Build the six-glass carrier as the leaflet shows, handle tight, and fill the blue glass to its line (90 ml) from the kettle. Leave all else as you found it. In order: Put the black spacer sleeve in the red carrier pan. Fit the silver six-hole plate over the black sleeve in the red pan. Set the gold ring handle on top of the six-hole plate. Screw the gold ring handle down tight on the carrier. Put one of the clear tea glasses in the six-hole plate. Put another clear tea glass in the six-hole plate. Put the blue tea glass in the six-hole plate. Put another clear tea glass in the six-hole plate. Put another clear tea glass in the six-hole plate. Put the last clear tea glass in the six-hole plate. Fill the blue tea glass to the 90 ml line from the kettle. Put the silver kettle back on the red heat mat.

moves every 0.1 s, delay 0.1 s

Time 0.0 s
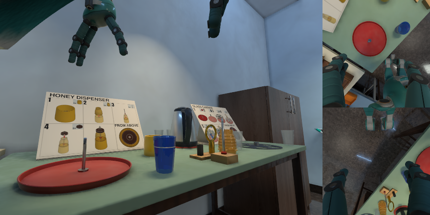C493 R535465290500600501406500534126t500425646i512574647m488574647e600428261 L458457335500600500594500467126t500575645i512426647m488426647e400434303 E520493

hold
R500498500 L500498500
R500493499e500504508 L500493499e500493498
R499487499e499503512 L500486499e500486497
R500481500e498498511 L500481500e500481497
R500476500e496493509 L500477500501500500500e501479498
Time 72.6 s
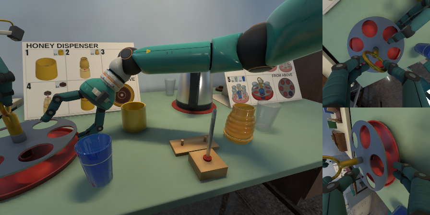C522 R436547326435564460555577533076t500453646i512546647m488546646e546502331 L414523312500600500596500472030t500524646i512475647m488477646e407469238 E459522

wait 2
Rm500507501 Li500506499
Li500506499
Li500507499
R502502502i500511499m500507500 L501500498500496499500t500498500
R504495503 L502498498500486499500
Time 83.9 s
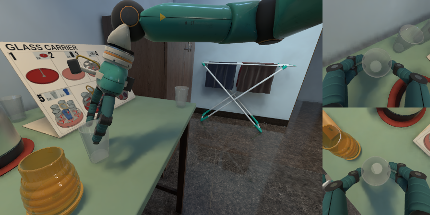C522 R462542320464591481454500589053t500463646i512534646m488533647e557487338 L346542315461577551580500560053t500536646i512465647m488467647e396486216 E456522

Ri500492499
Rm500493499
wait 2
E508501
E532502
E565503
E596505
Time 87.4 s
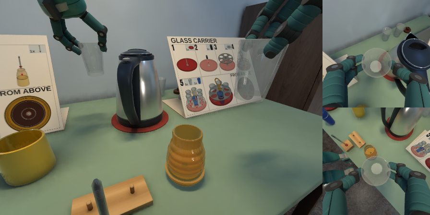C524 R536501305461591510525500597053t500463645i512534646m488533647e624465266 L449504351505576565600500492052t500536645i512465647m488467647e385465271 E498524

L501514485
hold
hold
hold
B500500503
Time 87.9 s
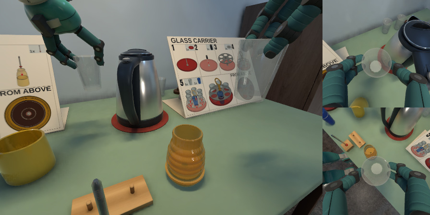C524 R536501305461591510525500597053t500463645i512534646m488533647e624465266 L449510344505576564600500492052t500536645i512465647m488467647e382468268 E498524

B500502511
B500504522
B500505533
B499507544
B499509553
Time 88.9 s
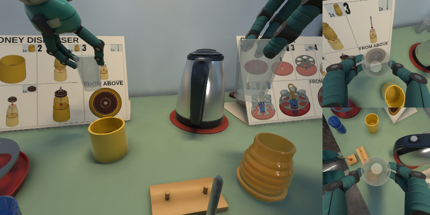C524 R536501305461591510525500597053t500463645i512534646m488533647e623465266 L449510344505577564600500492052t500536645i512465647m488467647e382468268 E498524

B499512577
B499512575
B499511570
B499510565
B499509558
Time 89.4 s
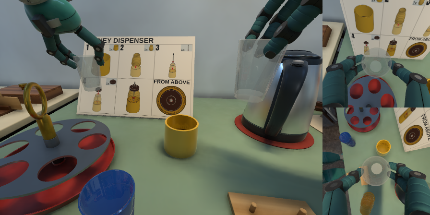C524 R536501305461591510525500597053t500463645i512534646m488533647e624465266 L449510344505576564600500492052t500536645i512465647m488467647e382468268 E498524

B499508550
L500499499500499500500 B499506540
B500504529
B500503517
hold
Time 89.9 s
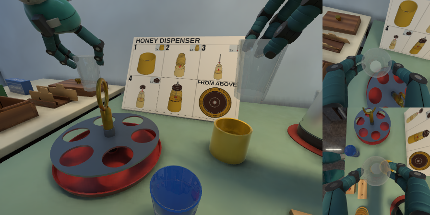C524 R536501305461591510525500597053t500463645i512534646m488533647e624465266 L449510344505576564600500492052t500536645i512465647m488467647e382468268 E498524

hold
hold
L501500500
hold
hold
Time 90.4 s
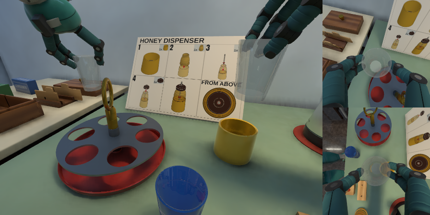C524 R536501305461591510525500597053t500463645i512534646m488533647e623465266 L449510344505576564600500492052t500536645i512465647m488467647e382468268 E498524

hold
hold
L511491493500497500500
L523482486500495500500
L533476481500493500500
L537475477500492500500
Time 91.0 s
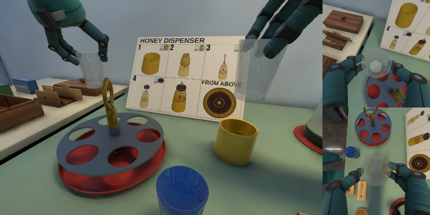C524 R536501305461591510525500597053t500463645i512534646m488533647e624465266 L454507341503576564600500496052t500536645i512465647m488467647e385467271 E498524

L538476474500491501500
L538480471500489501500
L537488467499488500500e546484524
L534496463499487500500e546473519
L528505460500486500500e546468513
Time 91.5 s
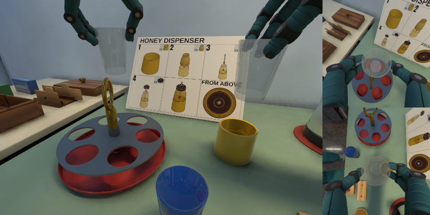C524 R536501305461591510525500597053t500463645i512534646m488533647e623465266 L474496326490577564599500515052t500536645i512465647m488467647e406461285 E498524

L522514459500484500500e547470509
L512526463500484500500e541479506
L503537468499485500500e534487504
L496543476499487500500e528490502
L492545482499489500500e524494501
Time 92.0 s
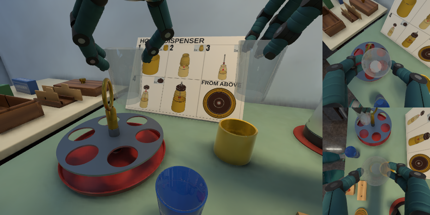C524 R536501305461591510525500597053t500463645i512534646m488533647e623465266 L483507306473576559591500541052t500536645i512465647m488467647e429448291 E498524

L492540486500491499500e522495500
L494531490500493499500e519496500
L496517494499496500500e511498500
Le502500500
hold
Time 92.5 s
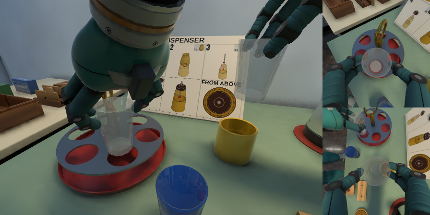C524 R536501305461591510525500597053t500463645i512534646m488533647e623465266 L480525299465576554584500555052t500536645i512465647m488467647e439445291 E498524

L500500500
hold
hold
L501507503t500491499i500509499m500508499
L502514505
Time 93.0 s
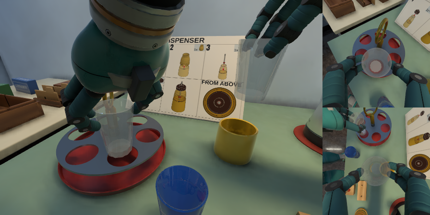C524 R536501305461591510525500597053t500463645i512534646m488533647e624465266 L480525299465577554584500555052t500536645i512465647m488467647e439446291 E498524

L502520503
L501522501
L501522500
L500520500
L500516499e505509501
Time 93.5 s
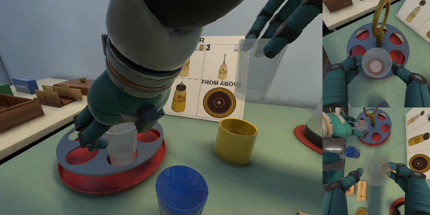C524 R536501305461591510525500597053t500463645i512534646m488533647e624465266 L481537301465577554584500555052t500537646i512466647m488468647e442455293 E498524

L500512499t500493499i500506499m500505499
L500506500t500498500i500502500m500502500
Lt500501500i500499500m500499500
Lt500502500i500498500m500498500
Lt500503500i500497500m500496500
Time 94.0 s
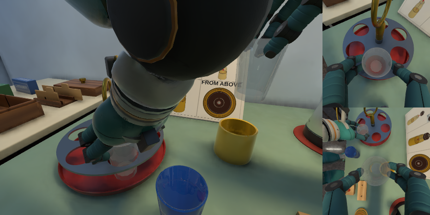C524 R536501305461591510525500597053t500463645i512534646m488533647e624465266 L481541301465577554584500555054t500537646i512465647m488468647e443457293 E498524

Lt500504500i500496500m500495500
Lt500505500i500494500m500492500
Lt500503500m500494500
Li500497500
hold
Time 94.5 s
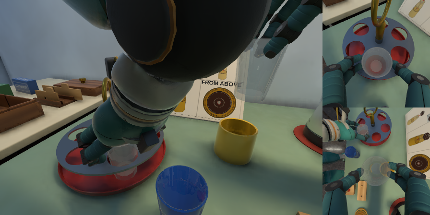C524 R536501305461591510525500597053t500463645i512534646m488533647e624465266 L480541301465577554584500555066t500543646i512459647m488460647e443457293 E498524

hold
hold
L500488500
R498501501500499500500 L499476501
R486507504500495500500 L494467504
R472515508500490500500 L489462507
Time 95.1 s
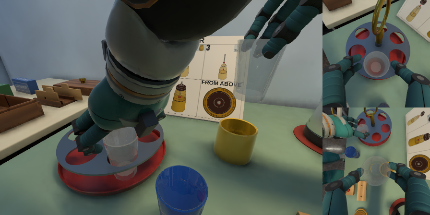C524 R535501306461591510524500597053t500463645i512534646m488533647e623465267 L480534301465577554584500554067t500543646i512459647m488459647e441453293 E498524

R462520511500486500500 L486457510
R457522512500484500500 L483455512e473465487
R455523512500483500500 L480456514
R456523512501483500500 L476459516
R456523512501483500500 L469471520
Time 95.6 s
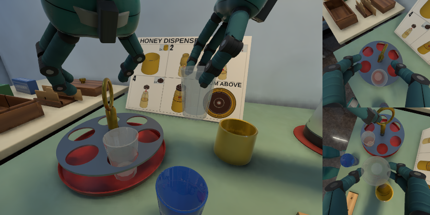C524 R511515312460592497492500600053t500463645i512534646m488533647e601478286 L469509308465577554584500554067t500543646i512459647m488459647e422433285 E498524

R456522513500484501500 L463483525
R461520512500486501500 L459493528
R468516509501488500500 L458498528e460502482
R482509505501493500500 L464500523e468503484
L473500518e478503488
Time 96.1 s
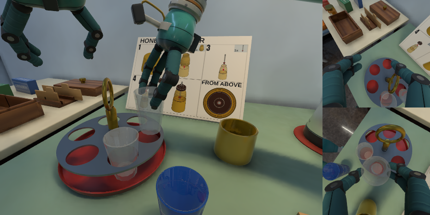C524 R493524317462591487469501595053t500463645i512534646m488533647e583484293 L450504320465577553584500555067t500543646i512459647m488459647e404433277 E498524

L486500510e489500493
L496499503e496498497
Le499501500
hold
hold
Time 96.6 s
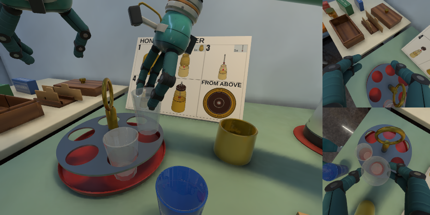C524 R492524317461591487469500595053t500463645i512534646m488533647e581484294 L444504324465577553584501555067t500543646i512459647m488459647e398433273 E498524

hold
hold
hold
L501500500
hold
hold
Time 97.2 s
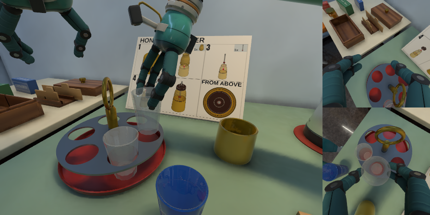C524 R492524317461591487469500595053t500463645i512534646m488533647e582484294 L444504324465577554584500555067t500543646i512459647m488459647e398433273 E498524

hold
R499505502
R498511505
R499516504
R499518502
R500519500
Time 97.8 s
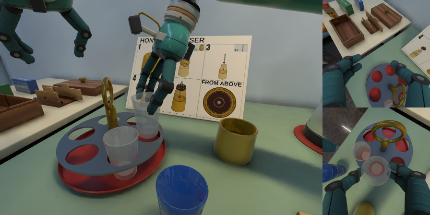C524 R492528318461591487469500595053t500463645i512534646m488533647e581486294 L445504324465577554584500555067t500543646i512459647m488459647e398433273 E498524

R500519500
R500517500
R500514500
R500511500
R500509500t500507499i500494499m500495499
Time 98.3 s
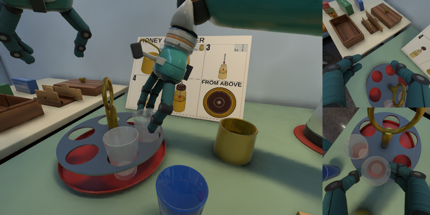C524 R492538319462591487469500595053t500463645i512534646m488533647e580491292 L445504324465577554584500555067t500543646i512459647m488459647e398433273 E498524

Rt500502500i500498500m500498500
Rt500499500i500501500m500501500
Rt500498500i500502500m500502500
Rt500497500i500503500m500504500
R500501500t500496500i500504500m500505500
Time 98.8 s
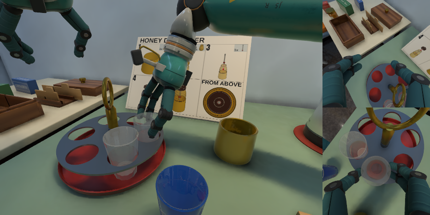C524 R492540319461591487469500595057t500461646i512536647m488535647e580492292 L445504324465577554584500555067t500543646i512459647m488459647e398433273 E498524

Rt500496500i500506500m500507500 L500500500
Rt500498500
hold
hold
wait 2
R501488500 L508498499499506500500t500507500i500492500m500492500
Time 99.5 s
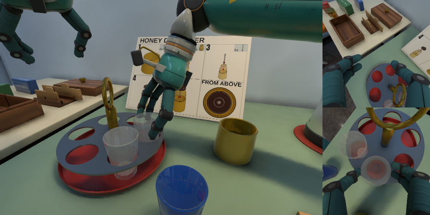C524 R492540319461591487469500595067t500458646i512541647m488541647e580492292 L445504324465577554584500555067t500543646i512459647m488459647e398433273 E498524

R503475502500501500500t500496500i500504500m500504500 L516497498498513500500
R510466509499505499500t500492500i500508500m500508500 L520496497498517501500
R518463515498510499500t500493500i500507500 L522496496497518501500
R525461521498513499500 L523495497497519501500
R527460522498514498500 L523496497497519501500e502494498
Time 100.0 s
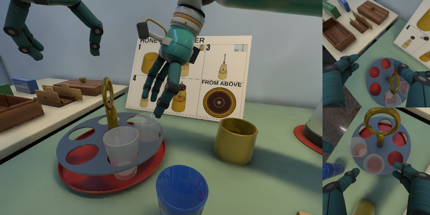C524 R496527322461592489476501597079t500451646i512547647m488547647e583485293 L453503323477578558594503534081t500549646i512451647m488452647e399432273 E498524

R527459523498515498500 L523496497497519501500
R527459523498515498500 L523495497497519501500
R529462523497515498500 L522497496497519501500
R530461524498515498500 L522497496497519501500
R533467524498515498500 L521498496497519501500
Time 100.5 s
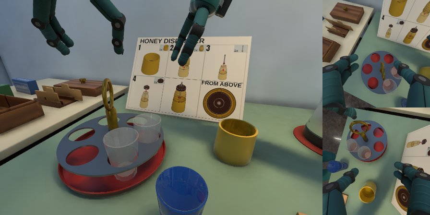C524 R511505335462592496504506600081t500450646i512549647m488549647e589472292 L466501321496581558600507498081t500550646i512451647m488451647e399431273 E498524

R536472523498516498500 L520499494497519501500
R540479522498518498500 L518501493497519501500
R542485522499519498500 L517503491497518501500e498499499
R544490522500519498500 L519506487497518500500e502500501
R546492521500519498500 L521510482497519501500
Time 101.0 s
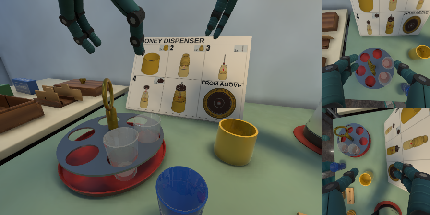C524 R532491348465594505536509593081t500450646i512549647m488549647e595462290 L477501318513584552593508463081t500550646i512451647m488451647e399431273 E498524

R547493520499519498500 L519513479497519501500
R548497519499519498500 L516518476497519501500
R548498517500519498500 L515520474497519501500
R551500514501519498500 L514521473497519501500
R552504512501518499500 L514521473497519501500e505509507
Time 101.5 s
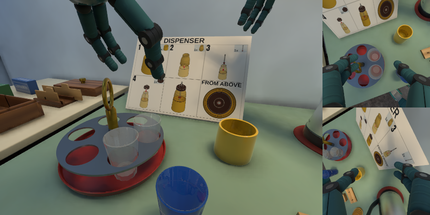C524 R558488359472595515567508574081t500450646i512549647m488549647e602459286 L488509306528587539573507432081t500550646i512451647m488451647e401434276 E498524

R553505510502518499500 L514521473497518501500e507508508
R552507509501518498500 L514521473497518501500e509510509
R552507509501518498500 L514521473497519501500e511509509
R551510507502519499500 L514520473497519501500
R550518504502518499500 L514521473496518501500
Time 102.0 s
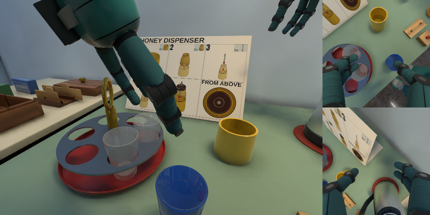C524 R587491365481595526588505547081t500450646i512549647m488549647e610458280 L496521291537590523545504411081t500550646i512451647m488451647e406439280 E498524

R549524502502516498500 L513520475497517501500
R547527500502515499500 L511516480498515501500
R544530497503514499500 L506509488498509500500
R543532495503513499500 L502503496
R541534495503513499500
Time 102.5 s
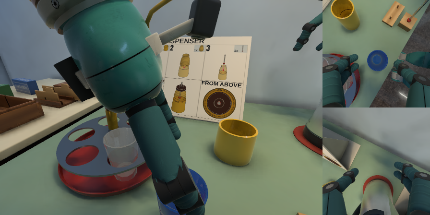C524 R613504366491594534598503518081t500450646i512549647m488549647e617463273 L502530279540591508518500402081t500550646i512451647m488451647e412445285 E498524

R541534496502514499500
R542534496502514499500
R541533496503513499500
R537530496503512499500
R530525497502510499500
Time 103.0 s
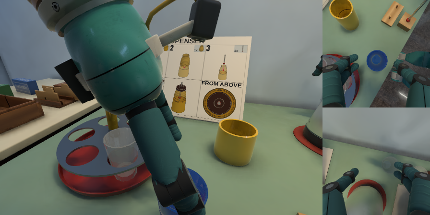C524 R636523364502592539600501493081t500450646i512549647m488549647e622470268 L502530279540591507518500402081t500550646i512451647m488451647e412445285 E498524

R518515498501506499500
hold
hold
hold
R501509502 L500509498
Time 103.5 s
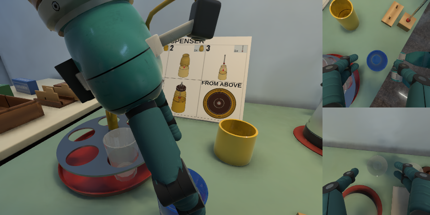C524 R645529363506591540599500484081t500450646i512549647m488549647e622473268 L502530279540591507518500402081t500550646i512451647m488451647e412445285 E498524

R502518504 L501518496
R502521505 L502521497e508516506
R501518505 L503519500
R501515503 L503517500
R500512502 L503513500
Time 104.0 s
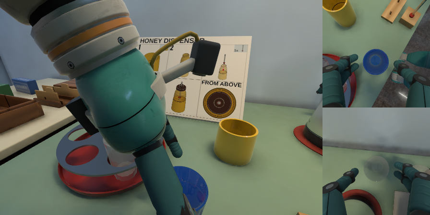C524 R646537365506591540599500484081t500450646i512549647m488549647e619477271 L503538278540591507518500402081t500550646i512451647m488451647e414451288 E498524

R500507501 L501507500
hold
hold
Rt500506500i500496500m500496500 L500500500t500495500i500504500m500504500
Ri500495500m500495500 Lt500494500m500505500
Ri500495500 Li500504500
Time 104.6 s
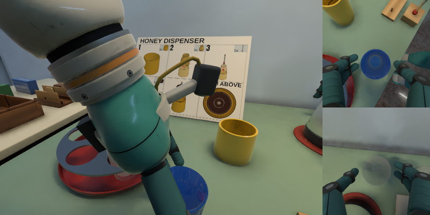C524 R646540366506591540599500484080t500451646i512548647m488548647e618479272 L504541278540591507518500402080t500549646i512451647m488452647e415455288 E498524

Ri500495500m500495500 Lt500498500i500505500m500505500
Ri500495500m500495500 Lm500505500
Rt500502500i500495500m500495500 Lt500499500i500505500m500505500
Rt500504500i500495500m500495500 Lt500496500i500505500m500505500
Rt500505500i500495500m500495500 Li500505500m500505500
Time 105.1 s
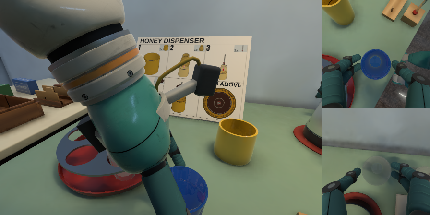C524 R646540366507591540599500484067t500456646i512541647m488541647e618479272 L504541278540591507518500402068t500544646i512458647m488459647e415455288 E498524

Rt500505500i500495500m500495500 Lt500496500i500505500m500505500
Rt500505500i500495500m500495500 Lt500495500i500505500m500505500
Rt500505500i500495500m500495500 Lt500495500i500505500m500505500
Rt500501500i500499500m500495500 Lt500495500i500505500m500505500
Rt500501500i500499500m500499500 Lt500500499i500505500m500500499
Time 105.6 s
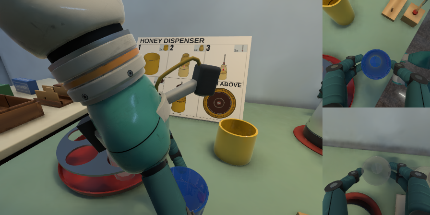C524 R646540366507591540599500484055t500463646i512535647m488534647e618479272 L504541278540591507518500402055t500538646i512465647m488466647e415455288 E498524

Rt500505499i500497499m500497499 Lt500497499i500502499m500502499
Rt500509499i500494499m500495499 Lt500493499i500503499m500504499
Rt500510498i500493499m500493499 Lt500489499i500505499m500507500
Ri500493499 Li500506499m500507499
Rt500509498i500492499m500493499 Li500508499m500508499
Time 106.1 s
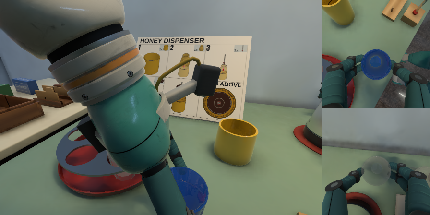C524 R646540366506591540599500484053t500464645i512535646m488534647e618479272 L504541278540591507518500402053t500536645i512466647m488466647e415455288 E498524

hold
hold
R500500500 Li500507499
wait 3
R500490500 L499490500
R500482500 L497478502
R501485500 L491468506501501500500
R500495500 L484464509500503500500e479464483
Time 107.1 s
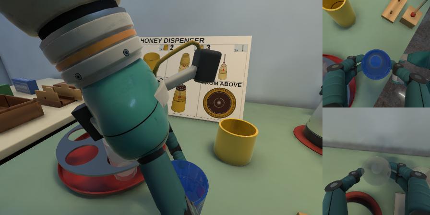C524 R646537366507591540599500484053t500464645i512535646m488534647e618477271 L503537278540591507519500402052t500536646i512466647m488466647e414451287 E498524

L478461513500504500500
L475461515500504500500
L471465517500505500500
L466473520500506500500
L461483523500507500500
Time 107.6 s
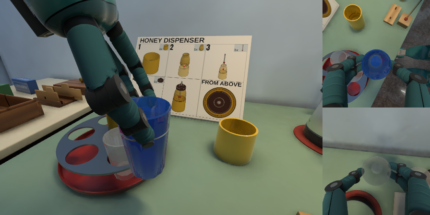C524 R646535366506591540599500484053t500464645i512535646m488534647e619476272 L491517285541591505512500401052t500536646i512466647m488466647e398436275 E498524

L458491524499508500500
L458497525500508501500e474508479
L458503525500508501500e480508483
L462512522500507500500e485511488
L468522518500506500500
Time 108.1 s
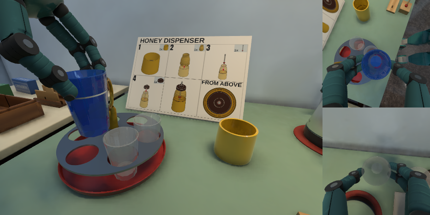C524 R646535366506591540599500484053t500464645i512535646m488534647e618477272 L468512298541591499498500400052t500536646i512466647m488466647e382440262 E498524

L481527511
L494526504
L500516500
L500505500
hold
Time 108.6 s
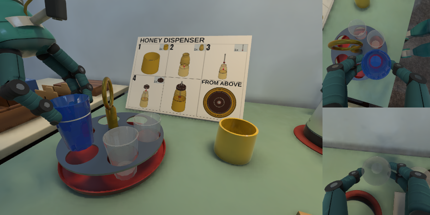C524 R646535366507591540599500484053t500464645i512535646m488534647e619476272 L459524302541591496492500400052t500536646i512466647m488466647e380446262 E498524

hold
L501508498
L501516497
L500521497
L500522499
